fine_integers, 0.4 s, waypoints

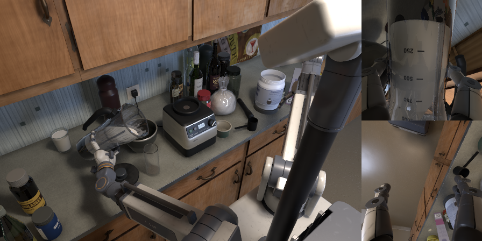R 292 -552 235, 0 0 -100, 95 31 0, 126, tips 0 -75 146, 12 74 147, -12 74 147. L 685 213 188, 93 -35 7, 16 60 78, 101, tips 0 55 147, 12 -63 146, -12 -64 146. Camera -188 416 944, 64 -45 -62, -58 -81 -2
29154,-55219,23458,-18508,-25364,1,12610,0,-7490,14558,1152,7365,14673,-1151,7365,14673,68487,21313,18807,8942,12233,4414,10081,0,5472,14670,1151,-6285,14603,-1151,-6352,14589

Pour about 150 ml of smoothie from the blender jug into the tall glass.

29096,-55247,23453,-18509,-25368,-22,12610,0,-7487,14559,1152,7360,14675,-1151,7360,14675,67749,23083,18250,9088,12028,4388,8571,0,3144,14606,1152,-3613,14784,-1152,-3515,14800
